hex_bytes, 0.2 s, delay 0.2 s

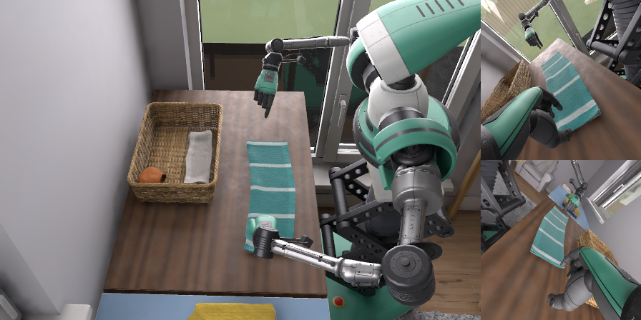R 100 1052 1265, -10 99 -12, -17 -14 -98, 41, tips 15 9 124, 15 85 125, 7 44 74, -10 40 66, -21 40 59. L 80 1096 726, 0 99 11, -3 11 -99, 25, tips 15 -19 124, 15 -75 125, 6 -43 74, -10 -40 66, -22 -39 60. Base. Camera 1141, 0 72 69, 100 0 0

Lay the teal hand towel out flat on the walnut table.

80080080080080080092A8008008008008008008008008008008008008008008007FD80E859800800800BE6800800800800800800800800800800800800800800800800800800
